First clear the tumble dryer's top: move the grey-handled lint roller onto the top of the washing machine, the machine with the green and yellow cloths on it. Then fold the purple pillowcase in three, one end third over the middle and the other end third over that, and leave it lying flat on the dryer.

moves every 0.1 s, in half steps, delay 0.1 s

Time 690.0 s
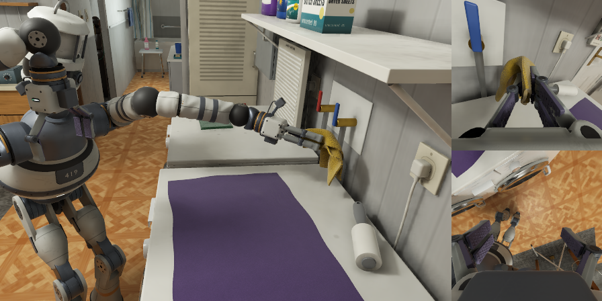C527 R412579409500600500468500405120e351547393 L563591453590517460464477409010e444573471

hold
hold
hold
R500502500 L498498501
R500506500 L498496501
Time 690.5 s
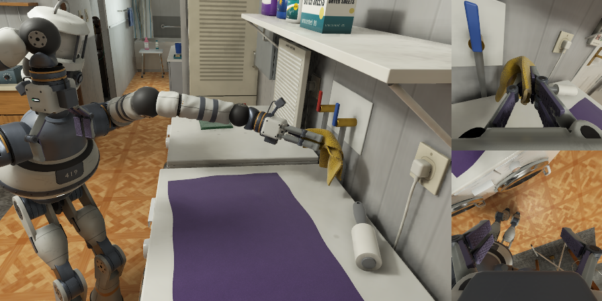C527 R412579409500600500468500405120e351547393 L563591453590517460464477409010e444573471

R501514498e505516494 Le498504499
R501522498501500502500e510530491 L500498500e498510501
R502530499e511542488 Le498514501
R501532502e509546487 Le497512503
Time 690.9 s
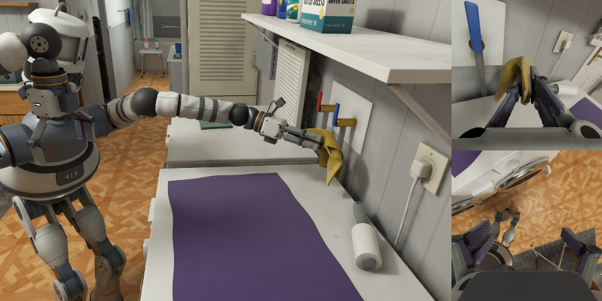C527 R412582408500600500468500405120e352550392 L562591453590517460464477409010e444573471

R498538501e508550485 Le497516505
R500540500e509552487 Le497518505
R500540500e509550487 L500498500e498518507
R501538502e509548489 Le498518507
